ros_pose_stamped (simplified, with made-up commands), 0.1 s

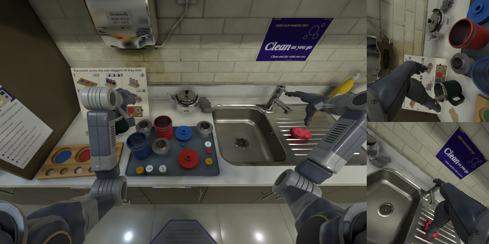R 539 -484 223, 21 0 -98, 98 1 21, 96, tips -12 -11 117, 26 138 102, 4 140 113, -16 134 108, -36 121 88. L 563 268 222, 28 51 -82, -86 51 3, 96, tips 15 12 123, 21 -106 124, 4 -106 125, -13 -107 122, -28 -104 102. Base. Head 0 49. Camera 112 -1 650, 66 0 -75, 0 -100 0
right_pose: {position: {x: 0.5393, y: -0.4840, z: 0.2231}, orientation: {x: 0.699, y: 0.708, z: 0.074, w: 0.073}}
right_gripper: {position: 0.0960}
right_thumb: {thumb_x: -0.0118, thumb_y: -0.0112, thumb_z: 0.1172}
right_index: {index_x: 0.0256, index_y: 0.1383, index_z: 0.1023}
right_middle: {middle_x: 0.0044, middle_y: 0.1396, middle_z: 0.1134}
right_ring: {ring_x: -0.0157, ring_y: 0.1338, ring_z: 0.1082}
right_little: {little_x: -0.0363, little_y: 0.1210, little_z: 0.0884}
left_pose: {position: {x: 0.5631, y: 0.2681, z: 0.2221}, orientation: {x: -0.468, y: 0.830, z: 0.161, w: 0.256}}
left_gripper: {position: 0.0960}
left_thumb: {thumb_x: 0.0151, thumb_y: 0.0120, thumb_z: 0.1231}
left_index: {index_x: 0.0211, index_y: -0.1057, index_z: 0.1242}
left_middle: {middle_x: 0.0040, middle_y: -0.1062, middle_z: 0.1253}
left_ring: {ring_x: -0.0125, ring_y: -0.1069, ring_z: 0.1215}
left_little: {little_x: -0.0281, little_y: -0.1044, little_z: 0.1022}
base: {forward: 0.0000, left: 0.0000, turn_left: 0.000}
head: {pan: 0.000, tilt: 0.851}

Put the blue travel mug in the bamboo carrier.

right_pose: {position: {x: 0.5398, y: -0.4838, z: 0.2230}, orientation: {x: 0.699, y: 0.708, z: 0.074, w: 0.073}}
right_index: {index_x: 0.0254, index_y: 0.1391, index_z: 0.1018}
right_middle: {middle_x: 0.0036, middle_y: 0.1395, middle_z: 0.1136}
right_ring: {ring_x: -0.0153, ring_y: 0.1331, ring_z: 0.1080}
right_little: {little_x: -0.0362, little_y: 0.1210, little_z: 0.0885}
left_pose: {position: {x: 0.5294, y: 0.2466, z: 0.2113}, orientation: {x: -0.515, y: 0.789, z: 0.197, w: 0.270}}
base: {forward: 0.0000, left: -0.0001, turn_left: 0.000}
